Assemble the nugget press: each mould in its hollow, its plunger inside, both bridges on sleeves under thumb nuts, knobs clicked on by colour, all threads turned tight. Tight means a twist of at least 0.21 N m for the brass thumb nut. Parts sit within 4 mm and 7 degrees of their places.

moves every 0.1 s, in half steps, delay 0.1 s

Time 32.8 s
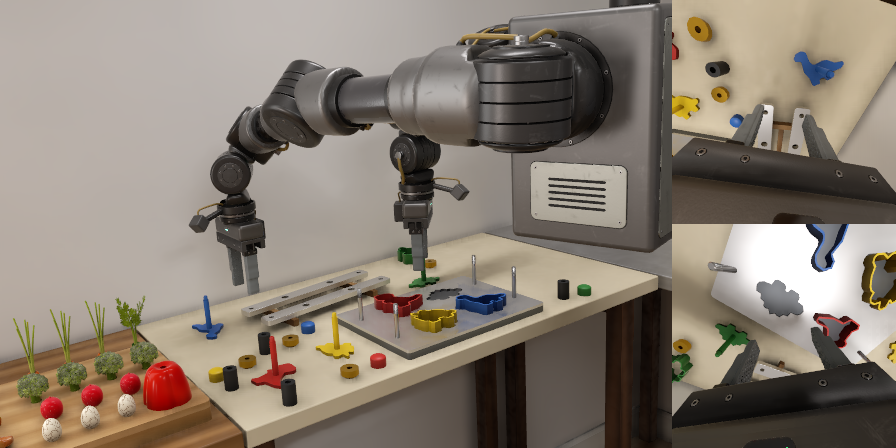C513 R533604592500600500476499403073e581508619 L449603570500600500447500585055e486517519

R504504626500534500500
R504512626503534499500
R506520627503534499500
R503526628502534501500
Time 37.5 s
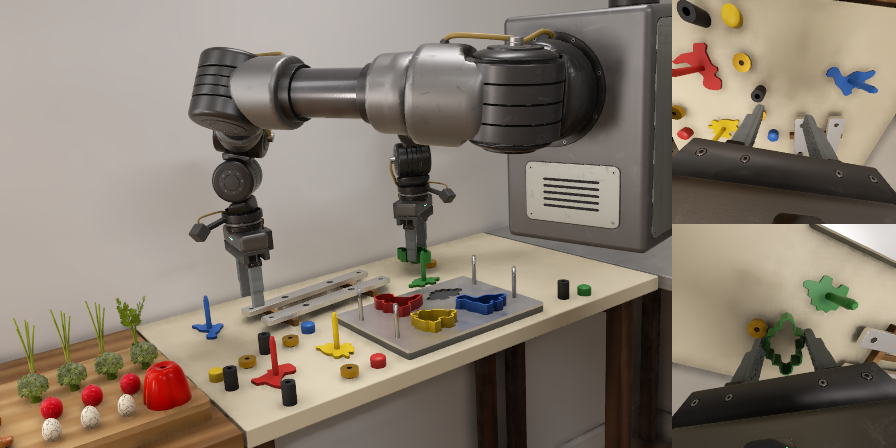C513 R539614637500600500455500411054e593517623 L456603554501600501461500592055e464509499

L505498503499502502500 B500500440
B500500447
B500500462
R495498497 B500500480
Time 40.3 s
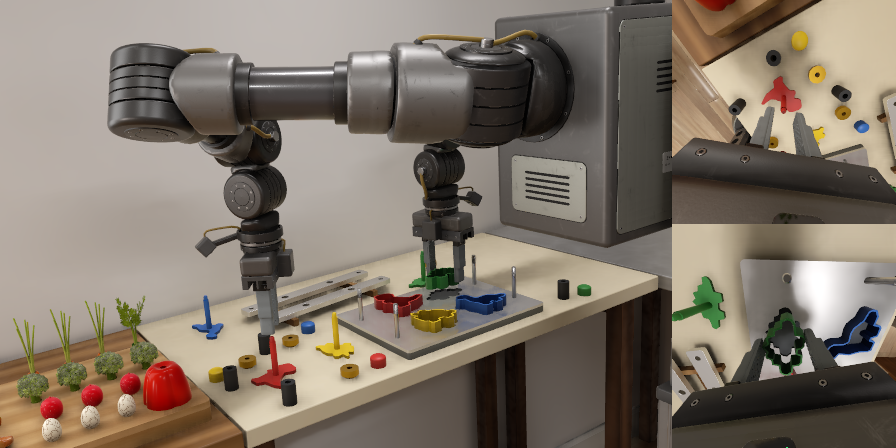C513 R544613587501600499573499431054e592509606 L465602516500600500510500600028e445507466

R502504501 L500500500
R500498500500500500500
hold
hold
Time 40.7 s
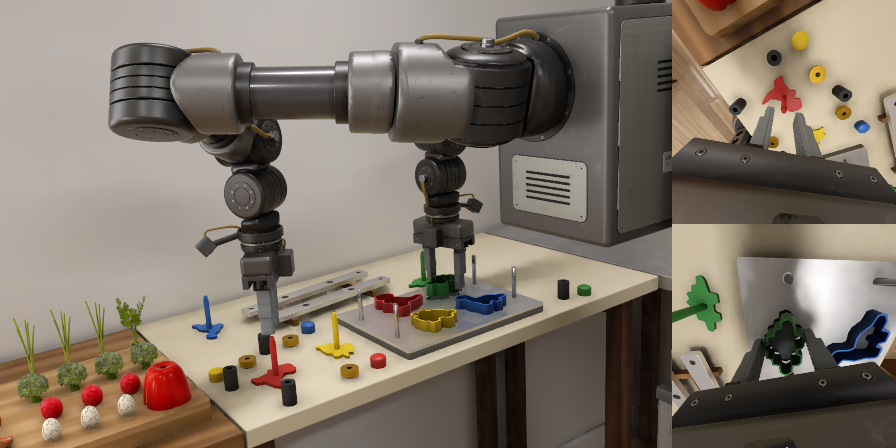C513 R545615587500600500573500431054e591511606 L465602516500600500510500600028e445507466

hold
hold
hold
hold
R502504501500498500500 L500516500
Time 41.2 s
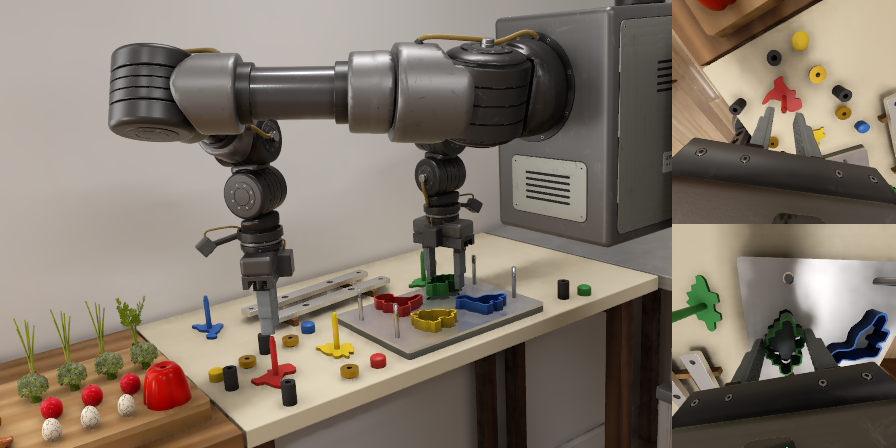C513 R545615587500600500573500431054e591511606 L465602516500600500510500600028e445507466

R502510501 L500532500
R502514501500498500500 L500542500
R500514500 L499544502
R500512500 L500540500
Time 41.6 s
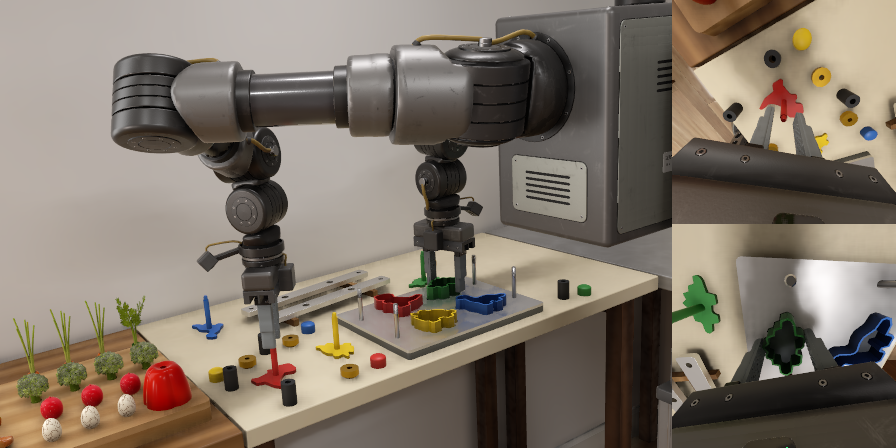C513 R545617587500600500574500432054e591512606 L465609516500600499510501600028e445510467

L500532500502498501479
R500502500 L503518499
hold
L500500500
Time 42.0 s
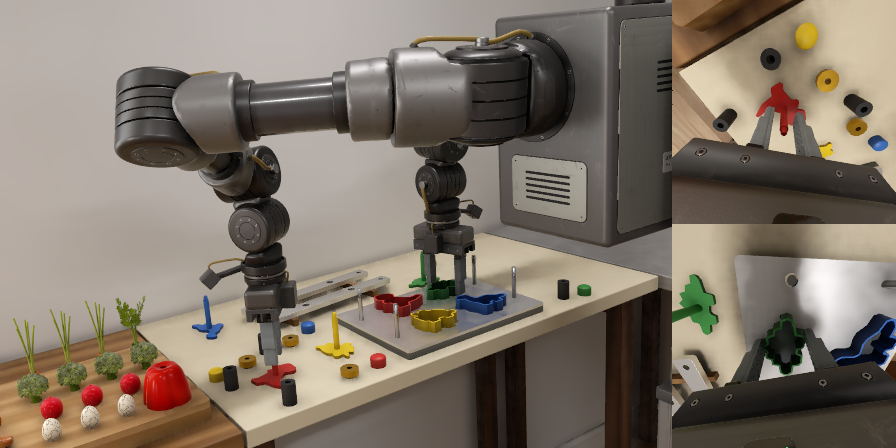C513 R545618587500600500574500432054e591513606 L465615516500600500509500600028e445514468

hold
hold
hold
hold
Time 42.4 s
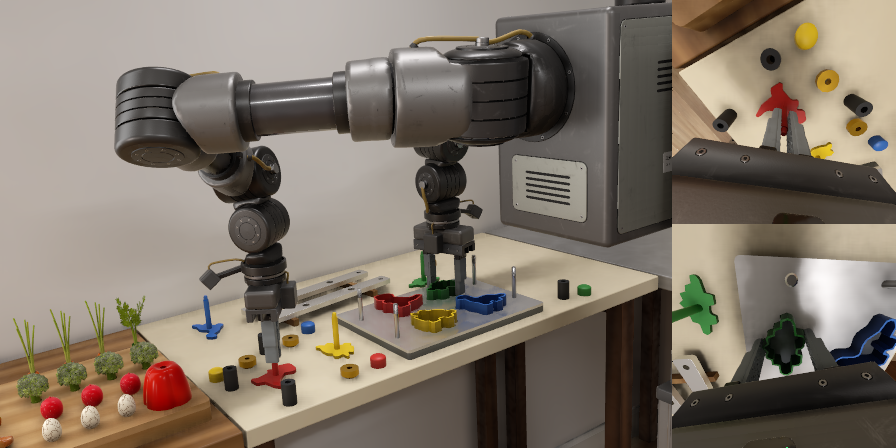C513 R545618587500600500574500432054e591513606 L465615516500600500509500600009e445514468

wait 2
R500502500500500500513 L507476509500490500500
L516450516500476500500
L532438533500462500500e504458535
R502498501 L547438547498452499500e510458562
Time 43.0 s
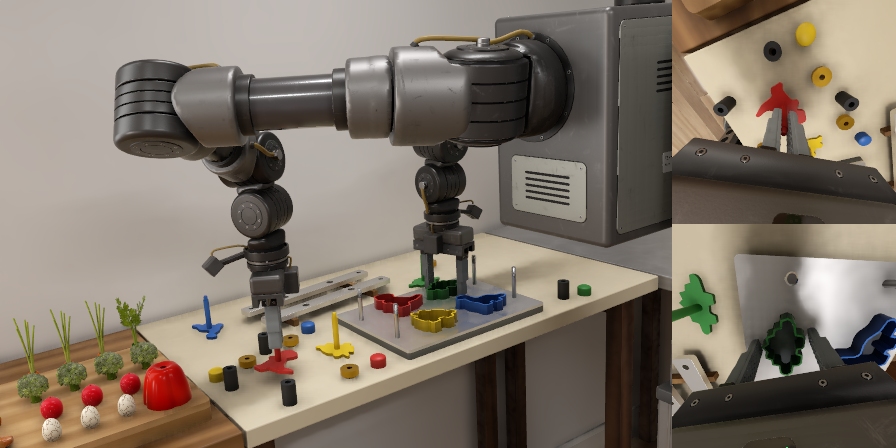C513 R545618587500600500574500432067e591513606 L467609518500600500497500600009e445512469

R502484501 L563436566498446499500
R501470503 L577442581500444500500
R499462509500498500500 L587456592499444502500
R495460520500496500500 L596466600500444500500e551474636
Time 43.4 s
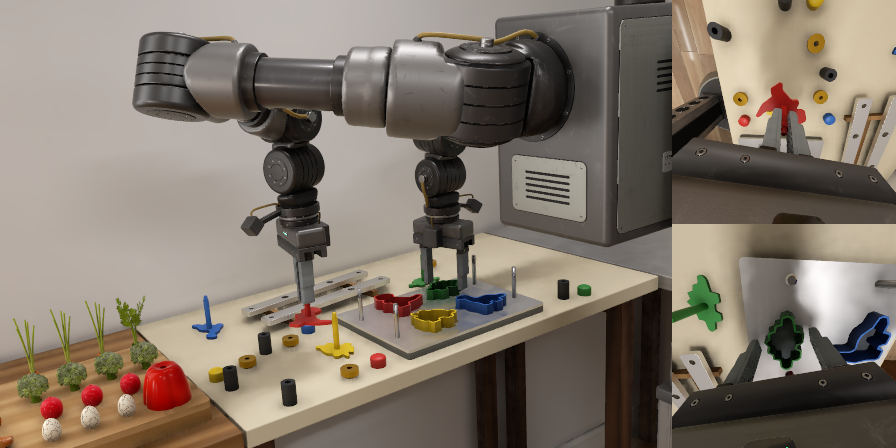C513 R545614587500600500574500432067e591511606 L482596533500600500459500591009e448503485

R490462540500492500500 L600478602500444500500e561478632
R486464559500490500500e506466501 L600488602501444498500e575472627
R481466575500490500500e501468498 L592502595501444498500e576484611
R477470584500490500500 L581514586500444500500e571506596
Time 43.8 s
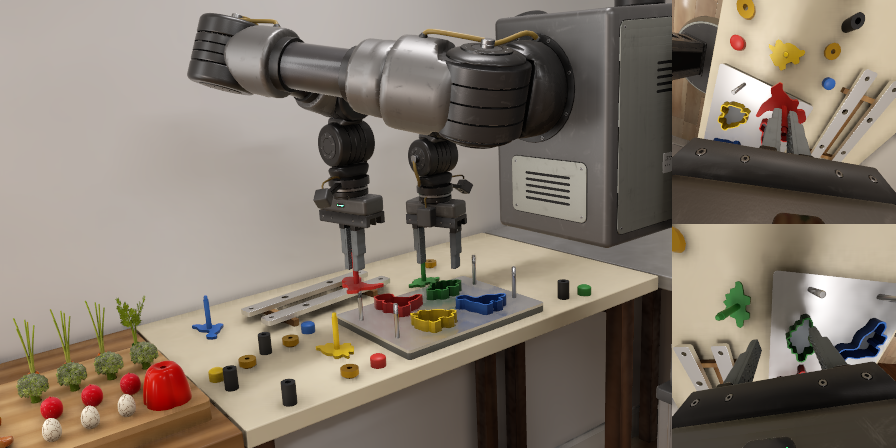C513 R542606597500600500578500437067e593504607 L503592554500600500426500567009e461498514

R478480580500488500500 L569538572500444500500e561538581
R480488568500488500500 L553560555501446498500e547554561
R486496547500492500500 L534556537501456498500
R491498530502494501500 L520536521503468499500
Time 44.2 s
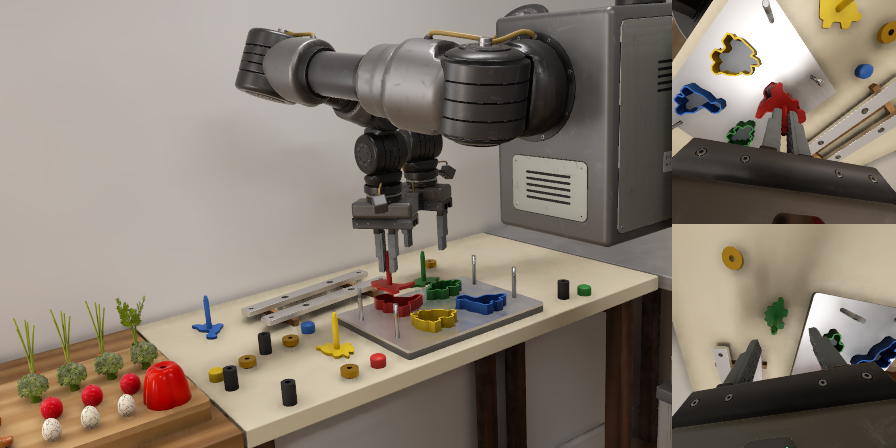C513 R538602613501600499582499443067e592502605 L517601569500600499406500533009e475503532

R497500512 L509516508502484501500
hold
R500500500500500500500
L500500500501500498500
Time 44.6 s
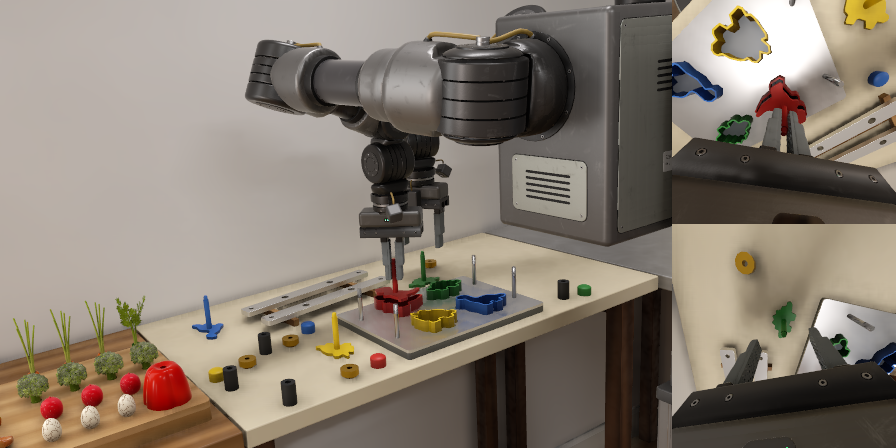C513 R537602616500600500584500445067e591502605 L519604570500600500403500523009e478508535

hold
L498500499500500500500
hold
R501498498
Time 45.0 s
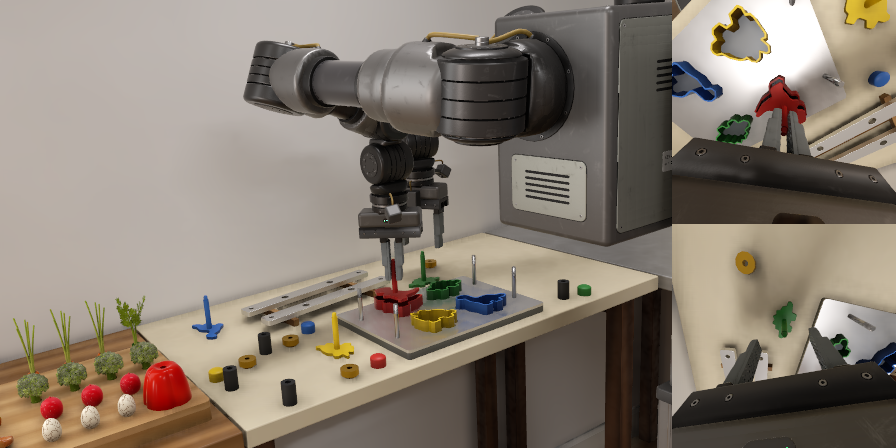C513 R537602616500600500584500445067e591502605 L518604570500600500403500522009e478508535

hold
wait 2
L501502498500498500500
L501504498
L501506498500498500500
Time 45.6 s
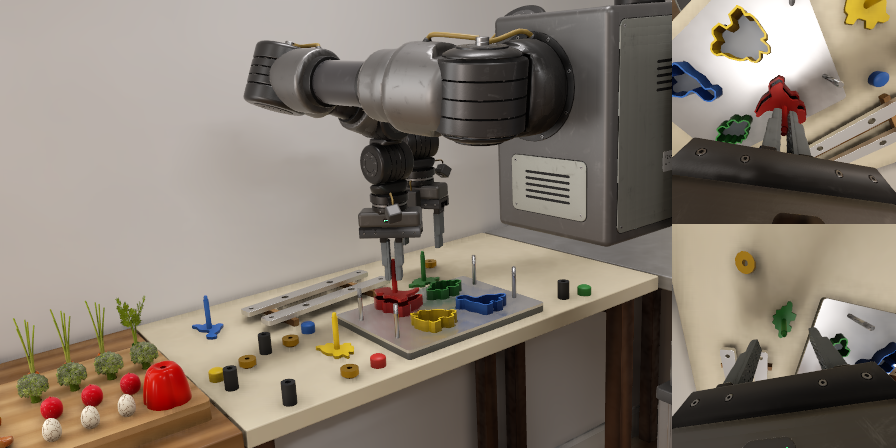C513 R537602616500600500584500445067e591502605 L518604570500600500402500522009e478508535

L501506498500498500500
L501510498
L500514500
L500510500
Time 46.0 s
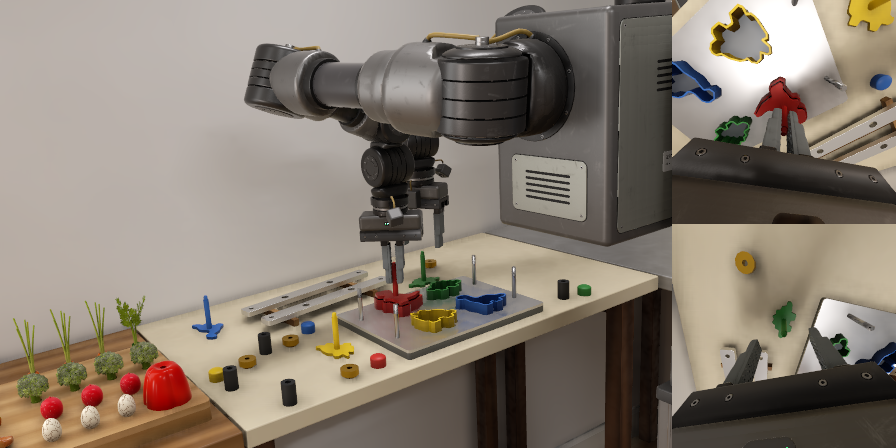C513 R537602616500600500584500445067e591502605 L519606570500600500402500521009e478509535

hold
hold
L501510498
L500522500
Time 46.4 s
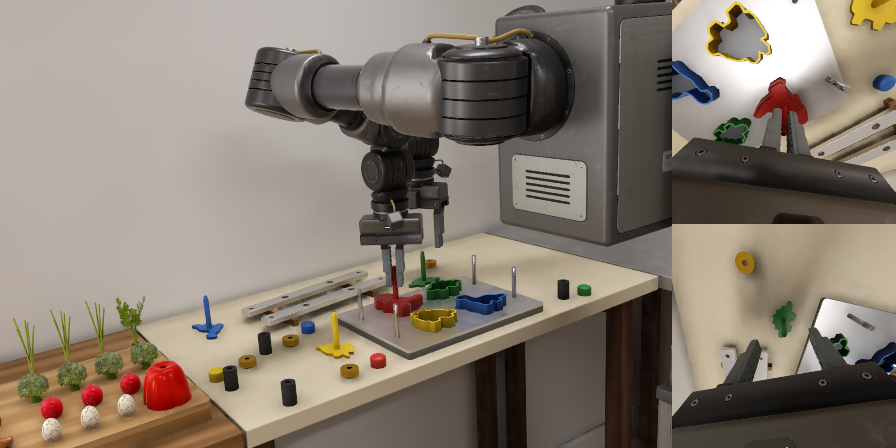C513 R537602616500600500584500445067e591502605 L519608570500600500402500521009e478511535

L500526500
L500520500
hold
L502502501
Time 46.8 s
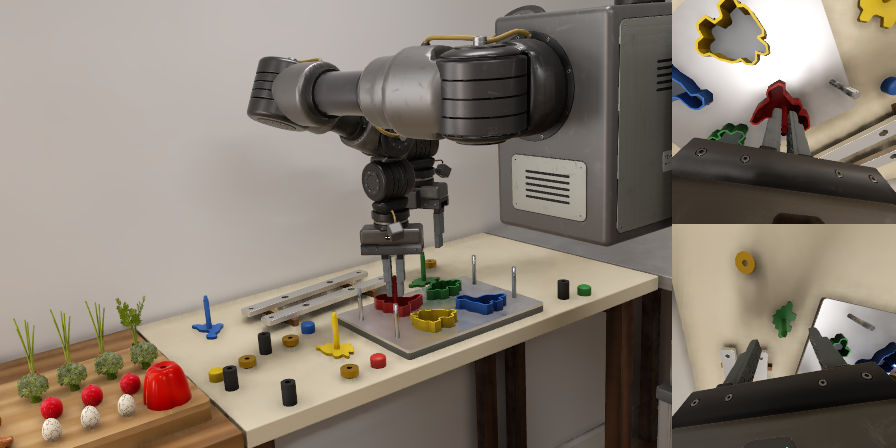C513 R537602616500600500584500445067e591502605 L519612570500600500402500521009e478514535

hold
hold
L500502500500500500513
hold
hold
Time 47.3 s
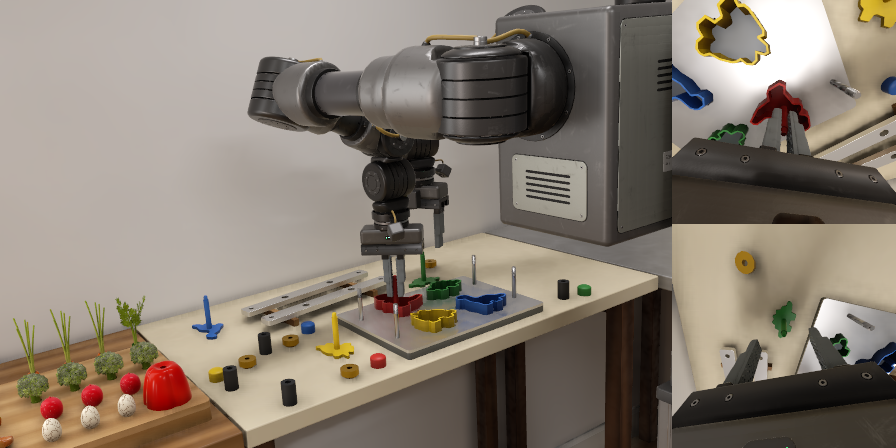C513 R537602616500600500584500445067e591502605 L519612570500600500402500521009e478514535

hold
L500496500
L500480500
L500462500500500500506
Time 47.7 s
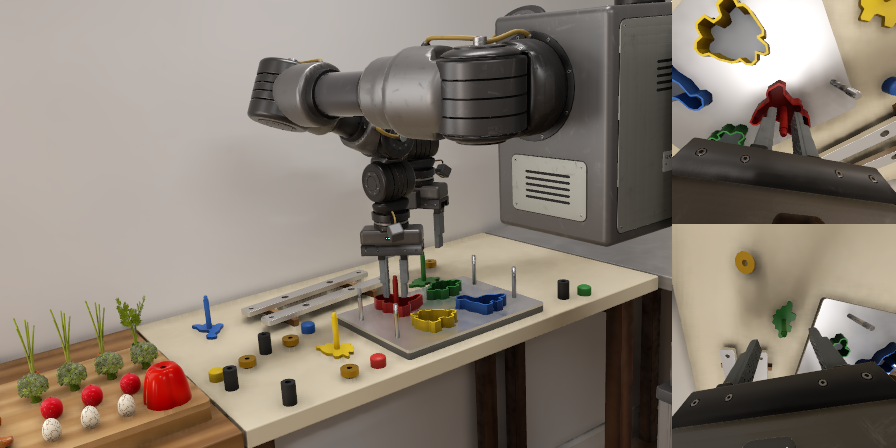C513 R537602616500600500584500445067e591502605 L519612570500600500402500521022e478514535

L501450498
L499450497
L488460486500506500500e484464484
L474472470500514500500e474466470
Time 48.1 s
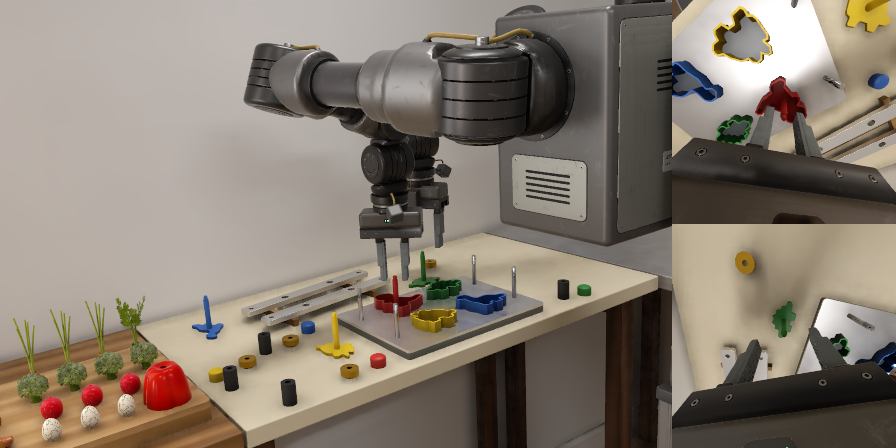C513 R537602616500600500584500445067e591502605 L519603570500600500402500521028e477508534

L458486449500522500500e458480454
L444496434500528500500e444492438
L428502415500532500500e433494420
L420510403498532499500
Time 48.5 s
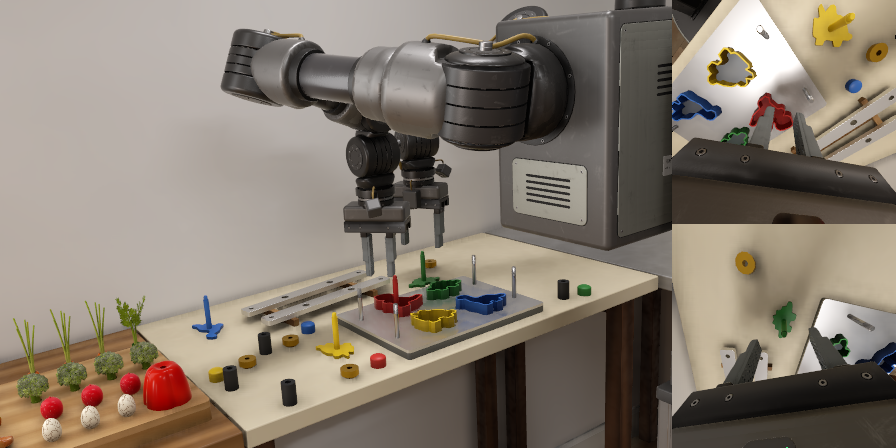C513 R537602616500600500584500445067e591502605 L510599560500600500407500535028e469503525

L425510408498532499500
L436510424500532500500
L452510443499526502500
L470508461499518502500
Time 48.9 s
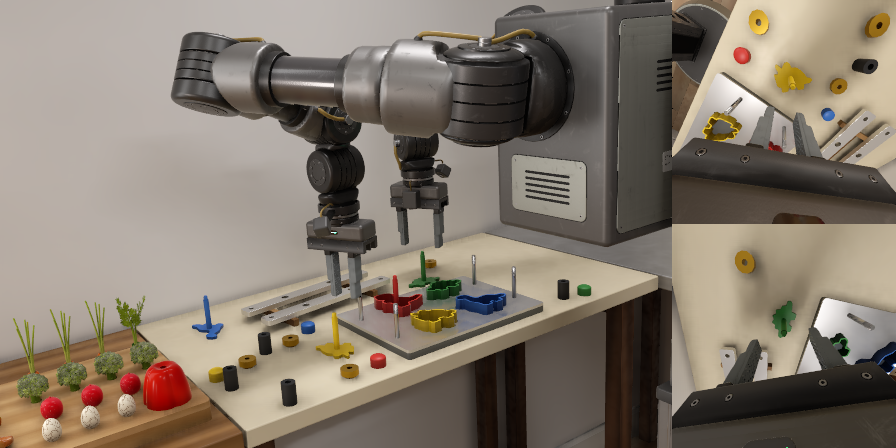C513 R537602615500600500584500445067e591502605 L494601541501600500418500557028e455504505

L485504479499510502500
hold
hold
hold
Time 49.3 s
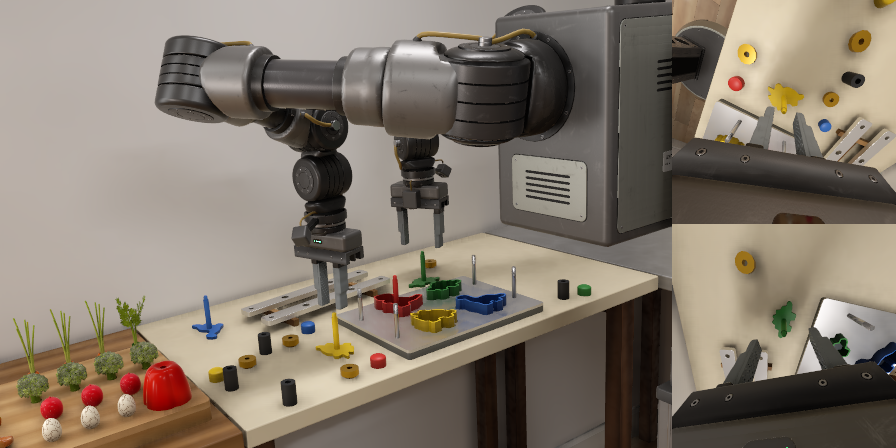C513 R537602616500600500584500445067e591502605 L490602536500600500423500564028e452505499

hold
hold
hold
L500516500
L500532500
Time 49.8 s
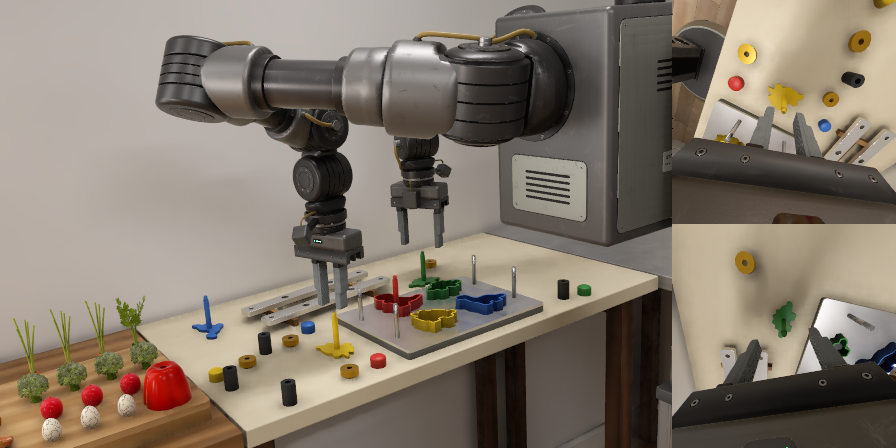C513 R537602616500600500584500445067e591502605 L490603536499600500423500564028e452505499

L500542500e500524507
L500544500e502526508
L500540500e500526504
L501532498501500498479
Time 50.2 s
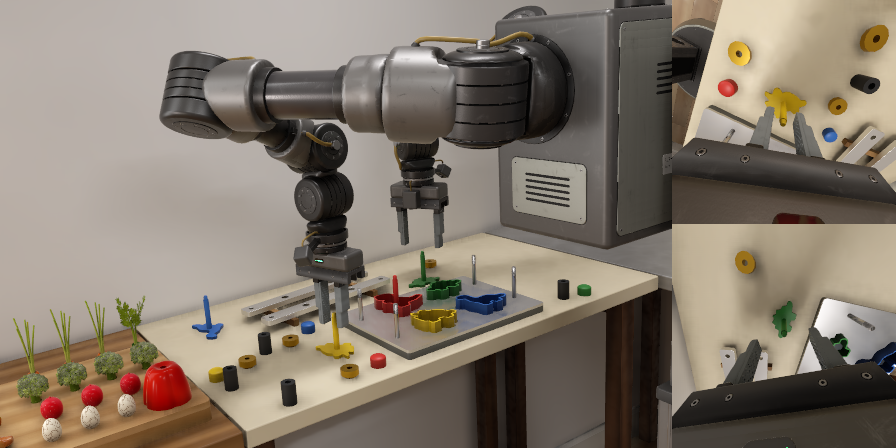C513 R537602616500600500584500445067e591502605 L490612536500600499423500564028e453510501

L500518500
L501508498
hold
hold
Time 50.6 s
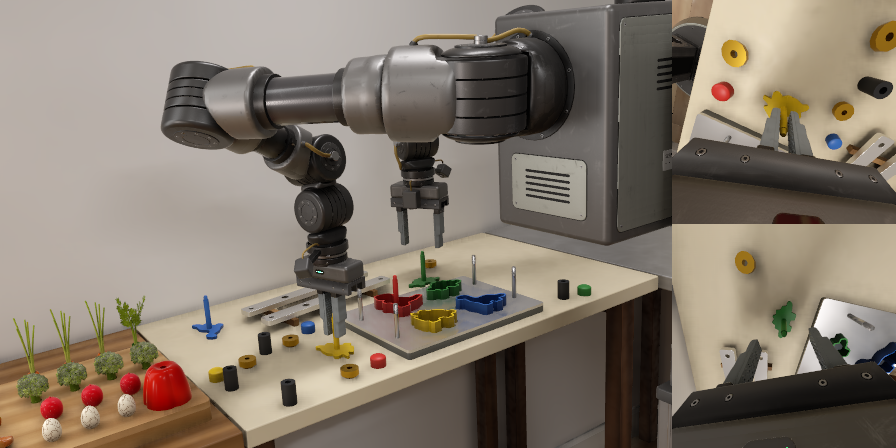C513 R537602616500600500584500445067e591502605 L490615536500600500423500564009e452514501

hold
hold
L500500500500500500497
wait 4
R500500500500500500461 L506476501500518500500
L512450503500540500500
L525434505500564500500
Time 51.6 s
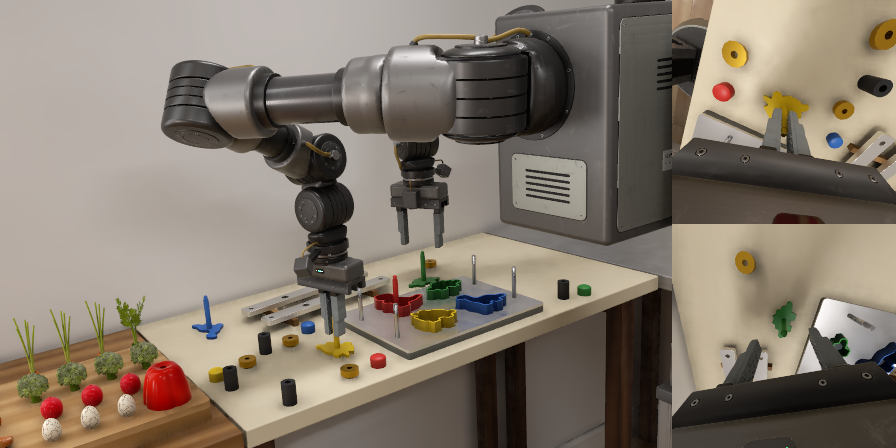C513 R537602616500600500584500445066e591502605 L490614536500600500426500568009e453512501

L536430510499584502500e519442527
L552430515499592502500e528440543
L564436517500594500500e536446549
L574450521498594499500e539454556
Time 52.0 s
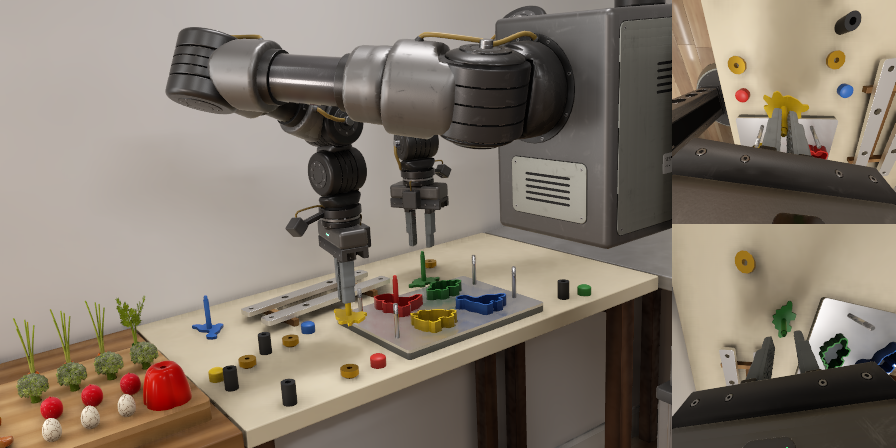C513 R537602615500600500584500445028e591503605 L498599538499600500474500596009e456501506

L578470519498592499500e547474566
L579484520500592500500e552484569
L578496521500590500500
L574514521500592500500
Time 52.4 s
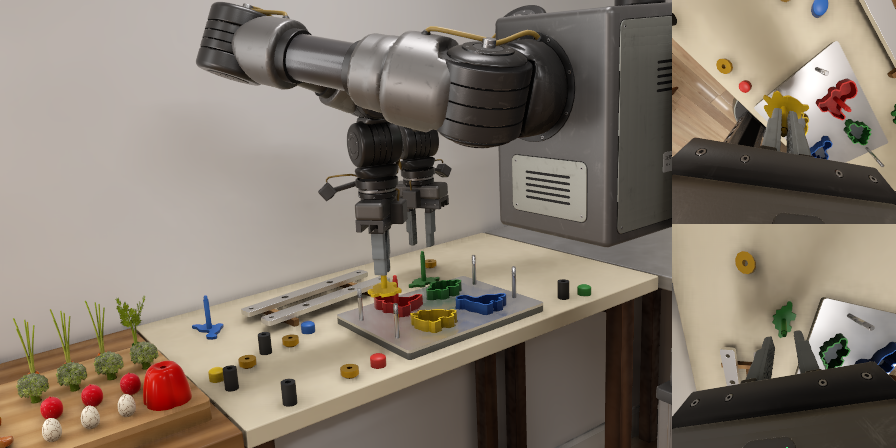C513 R537602616500600500584500445028e591502605 L514591542499600500542500591009e466494519

L568528520500592500500
L555544514500590500500e543536554
L543552510501588498500e534540541
L529544506501574498500
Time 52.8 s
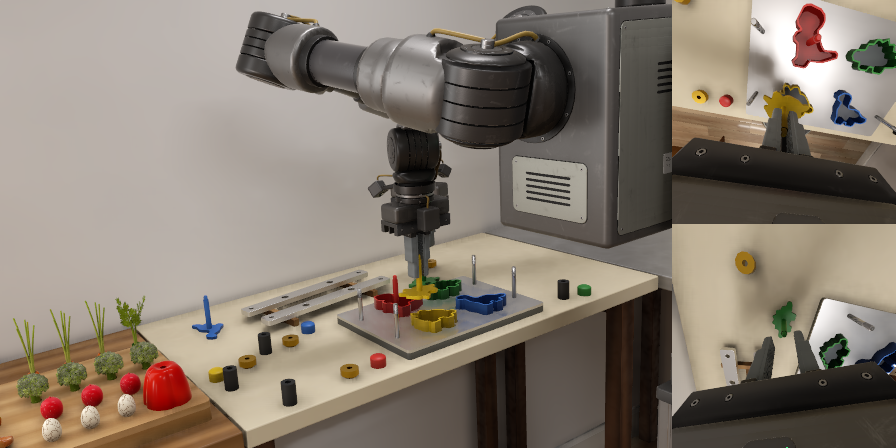C513 R537602616500600500584500445028e591502605 L528597546499600500590501544009e478499533

L519532504500554500500
L508516502500528500500
hold
hold
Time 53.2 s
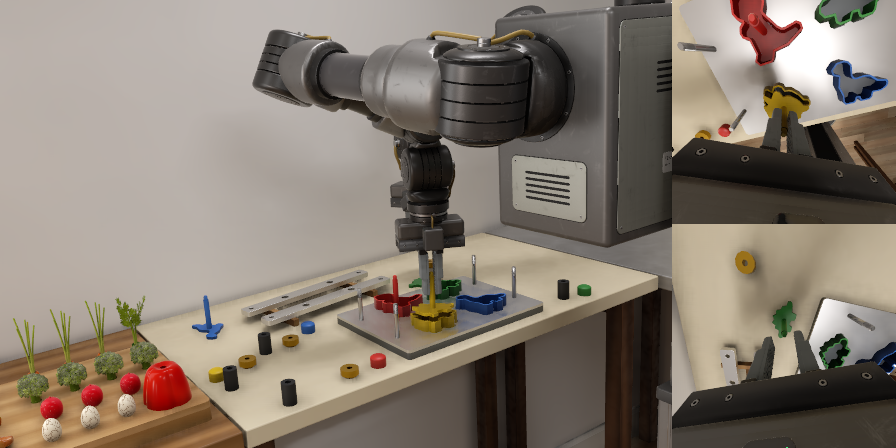C513 R537602616500600500584500445028e591502605 L533604547499600500600501504009e482505537

hold
hold
hold
hold
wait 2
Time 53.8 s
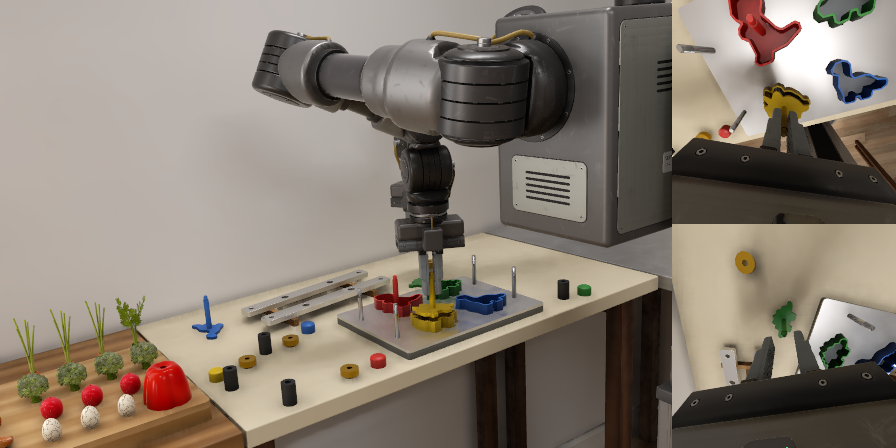C513 R537602616500600500584500445028e591502605 L533604547500600500600500504009e481505537

R500516500 L501502503
R500532500e500534504 L502504504
R500544500e500546507 L502506504
R502546501 L501506503500498500500
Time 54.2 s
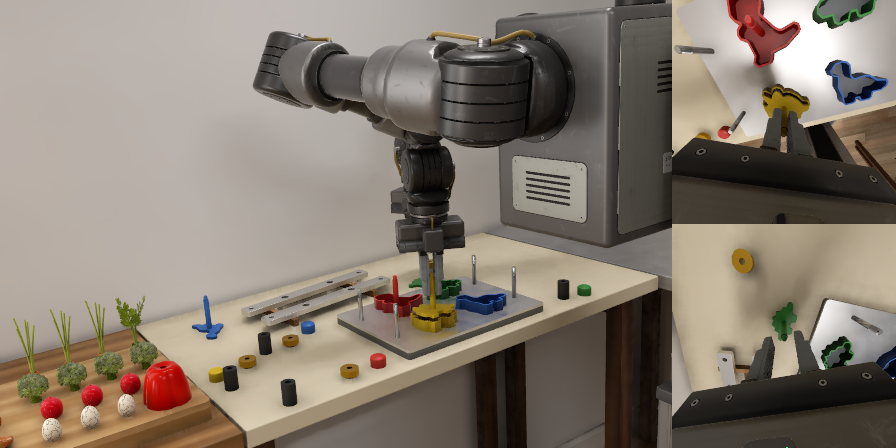C513 R537607616500600500584500445028e591506605 L533605548500600500600500504009e482505538

R502542501 L499510502
R501534498500500500479 L500514500
R501518498
R500506500
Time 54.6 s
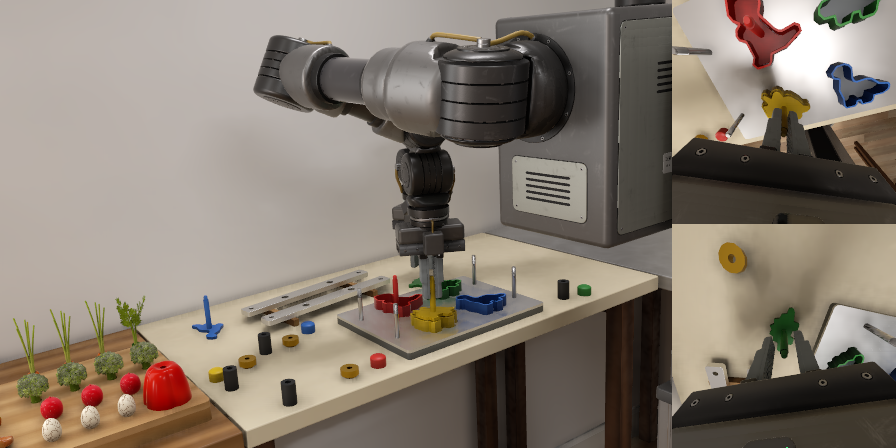C513 R537615616500600499584499445028e590513605 L533606548500600501600500505009e482507538

L500508500
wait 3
R500500500500500500497
hold
hold
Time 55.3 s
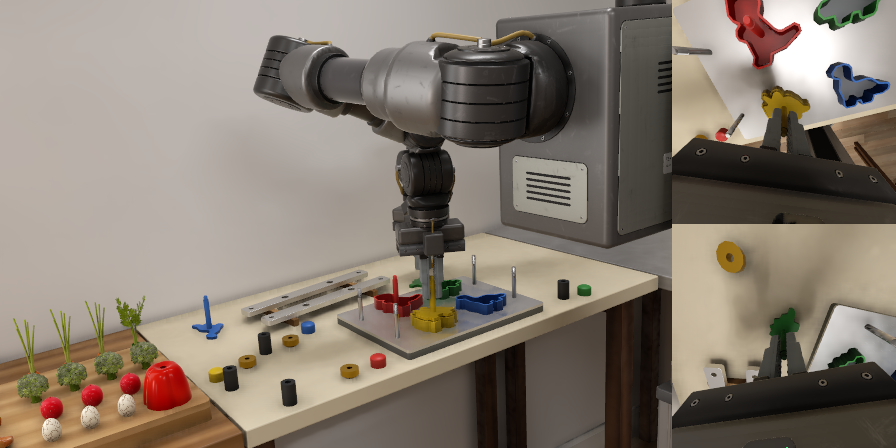C513 R538615615500600500584500445009e590514605 L533606548500600501600500505009e482507538

hold
L499502497
L499498497
L499496497
hold
L500504500
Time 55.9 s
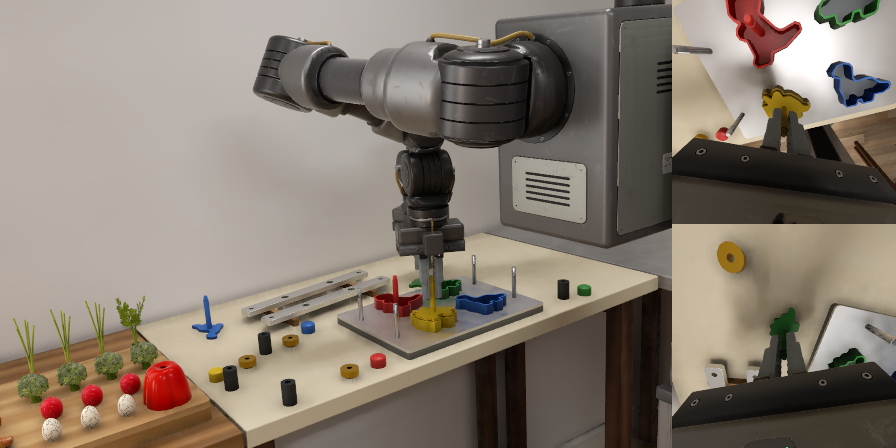C513 R537615616500600500584500445009e590514605 L533606548500600500600500505009e482507538

L500510500
L500508500
hold
hold
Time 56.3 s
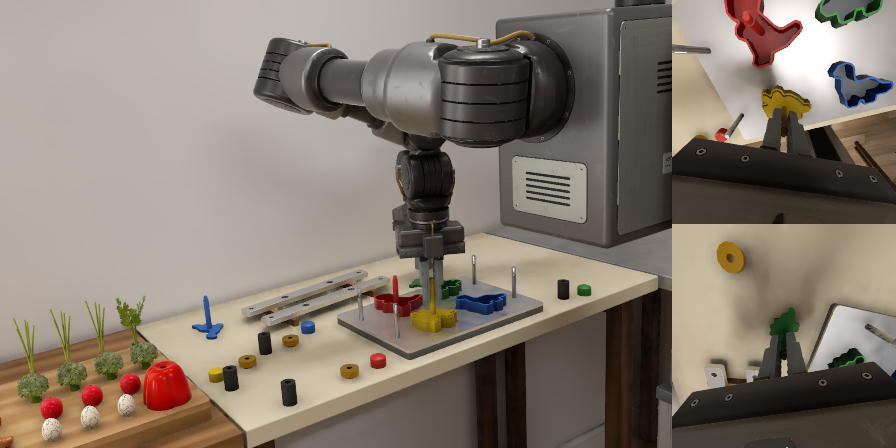C513 R537615616500600500584500445009e590514605 L533607548500600500600500505009e482508538

L500512500
L500524500
L501526498
L500520500
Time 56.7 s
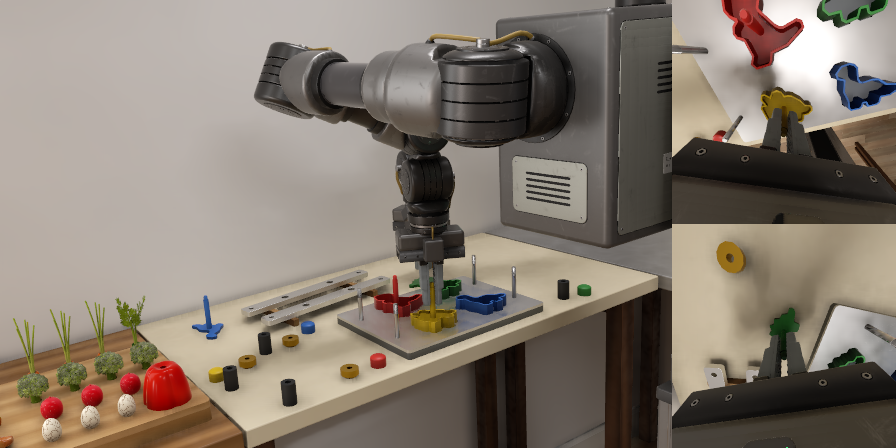C513 R538615616500600500584500445009e590514605 L533610548500600500600500505009e482510538

hold
hold
hold
L501502498500500500513
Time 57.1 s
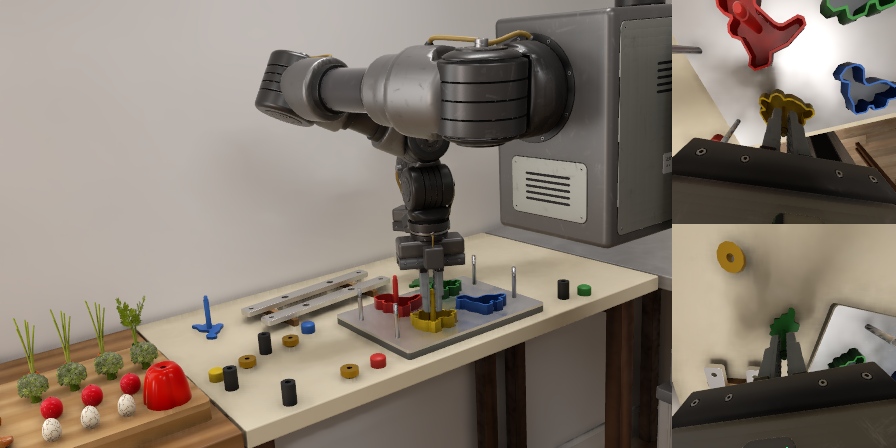C513 R537615616500600500584500445009e590514605 L533612548500600500600500505009e482512538

hold
hold
hold
hold
